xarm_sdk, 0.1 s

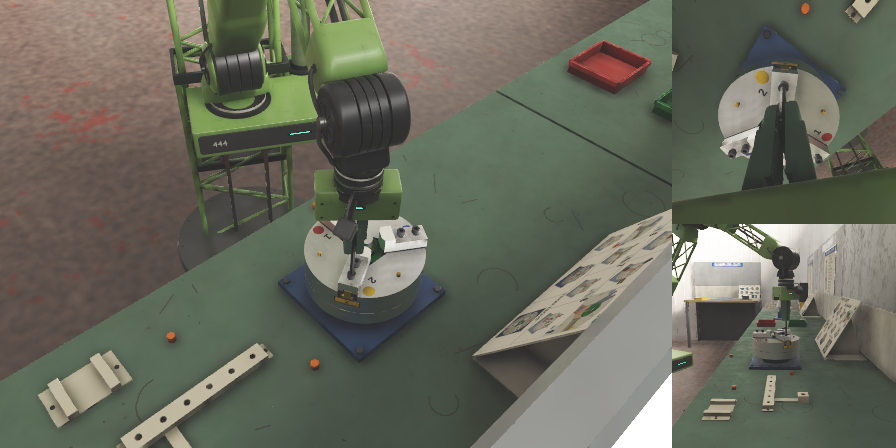R 848 81 189, 0 0 -100, -21 -98 0, 5. Base. Camera 1393 -103 838, -67 19 -72, 25 97 2
arm.set_servo_cartesian([848.0, 80.8, 188.8, 179.9, 0.1, -12.1])
arm.set_gripper_position(44)
base.move(0.0, 0.0, 0.0)

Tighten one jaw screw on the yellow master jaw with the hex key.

arm.set_servo_cartesian([848.1, 81.8, 188.8, 179.9, 0.1, -32.6])
arm.set_gripper_position(0)
base.move(0.0, -0.1, 0.0)
